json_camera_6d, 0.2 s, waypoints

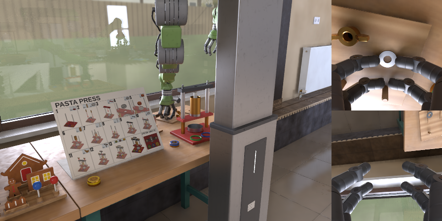R 310 -386 1750, -10 87 49, -84 18 -51, 48, tips 18 -32 146, 18 32 147, -18 31 146, -18 -32 146. L 10 50 1596, 2 96 29, -52 25 -82, 20, tips 18 18 130, 18 -17 130, -18 -10 128, -18 10 128. Base. Camera 509, -2 -96 -28
{"right": {"position": [0.310, -0.386, 1.750], "rotation": [0.530, 0.464, -0.710, -0.842, 0.184, -0.508], "gripper": 0.048, "thumb": [0.018, -0.032, 0.146], "index": [0.018, 0.032, 0.147], "middle": [-0.018, 0.031, 0.146], "ring": [-0.018, -0.032, 0.146]}, "left": {"position": [0.010, 0.050, 1.596], "rotation": [0.854, 0.134, -0.503, -0.520, 0.253, -0.816], "gripper": 0.020, "thumb": [0.018, 0.018, 0.130], "index": [0.018, -0.017, 0.130], "middle": [-0.018, -0.010, 0.128], "ring": [-0.018, 0.010, 0.128]}, "base": [0.000, 0.000, 0.000]}

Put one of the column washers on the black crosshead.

{"right": {"position": [0.310, -0.386, 1.751], "rotation": [0.530, 0.464, -0.710, -0.841, 0.185, -0.508], "gripper": 0.048, "thumb": [0.018, -0.032, 0.146], "index": [0.018, 0.032, 0.147], "middle": [-0.018, 0.032, 0.146], "ring": [-0.018, -0.032, 0.146]}, "left": {"position": [0.011, 0.045, 1.594], "rotation": [0.849, 0.136, -0.510, -0.528, 0.251, -0.811], "gripper": 0.004, "thumb": [0.018, 0.013, 0.128], "index": [0.018, -0.010, 0.127], "middle": [-0.018, -0.007, 0.127], "ring": [-0.018, 0.008, 0.127]}, "base": [0.000, 0.000, 0.000]}
